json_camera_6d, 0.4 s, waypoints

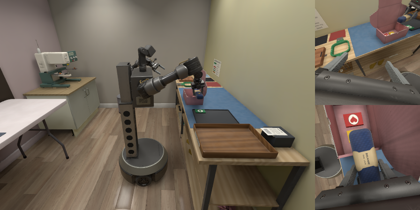R 368 -107 1336, 20 74 64, 98 -18 -10, 63. L 54 -412 1777, 83 56 -5, -47 64 -61, 110. Base. Camera 615, -2 -91 -42
{"right": {"position": [0.368, -0.107, 1.336], "rotation": [-0.041, -0.650, 0.759, 0.979, -0.179, -0.101], "gripper": 0.063}, "left": {"position": [0.054, -0.412, 1.777], "rotation": [0.310, -0.531, -0.789, -0.467, 0.638, -0.613], "gripper": 0.110}, "base": [0.000, 0.000, 0.000]}

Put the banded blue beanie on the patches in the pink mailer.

{"right": {"position": [0.370, -0.155, 1.478], "rotation": [-0.028, -0.653, 0.757, 0.978, -0.174, -0.114], "gripper": 0.059}, "left": {"position": [0.053, -0.412, 1.777], "rotation": [0.309, -0.531, -0.789, -0.467, 0.638, -0.612], "gripper": 0.110}, "base": [0.000, 0.000, 0.000]}
